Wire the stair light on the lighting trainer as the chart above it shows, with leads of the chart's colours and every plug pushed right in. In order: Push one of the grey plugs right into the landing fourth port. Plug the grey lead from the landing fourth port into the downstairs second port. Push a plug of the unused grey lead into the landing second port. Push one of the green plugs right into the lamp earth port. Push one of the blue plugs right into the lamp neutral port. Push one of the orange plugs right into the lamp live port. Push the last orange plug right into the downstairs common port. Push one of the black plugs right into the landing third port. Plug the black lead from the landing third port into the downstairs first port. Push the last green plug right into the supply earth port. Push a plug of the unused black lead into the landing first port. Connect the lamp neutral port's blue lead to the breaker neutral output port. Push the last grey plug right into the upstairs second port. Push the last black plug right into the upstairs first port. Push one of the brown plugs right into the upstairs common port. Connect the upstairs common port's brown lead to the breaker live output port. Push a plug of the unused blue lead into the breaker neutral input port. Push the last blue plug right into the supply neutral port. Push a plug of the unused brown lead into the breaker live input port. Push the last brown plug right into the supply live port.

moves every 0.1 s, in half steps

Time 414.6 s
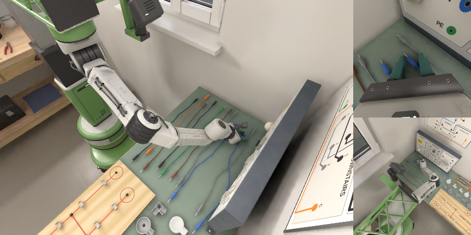C554 R586708368575564519524500403035e472630335

hold
hold
hold
hold
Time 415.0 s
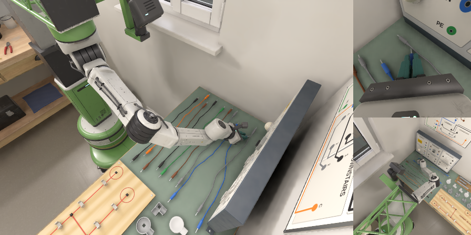C554 R586708368575564519524500403010e472630335

hold
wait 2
R503492513
R507482530500496500500
R526478559500490500500
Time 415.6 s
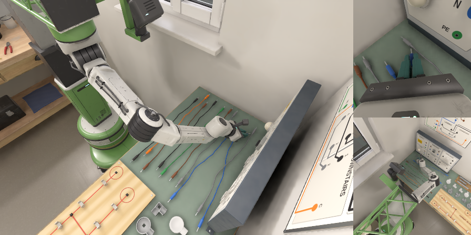C554 R588705372574564520526500404010e473628336

R543484579500486500500
R550498581500486500500
R546510564500488500500
R531516540500492500500
